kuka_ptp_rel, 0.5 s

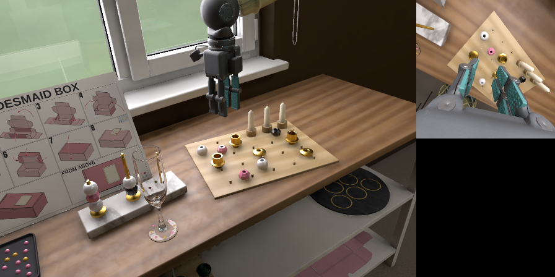R joints 112 44 63 112 100 74 -116, 689 -159 936, 1 0 -100, -1 -100 0, 40. Torso joints 614. Camera 207 423 1286, 59 -62 -51, -75 -65 -8

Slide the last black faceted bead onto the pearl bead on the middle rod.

PTP_REL {A1 1.98, A2 12.86, A3 -3.67, A4 3.98, A5 -2.96, A6 1.20, A7 -5.14}
GRIP(40.8)
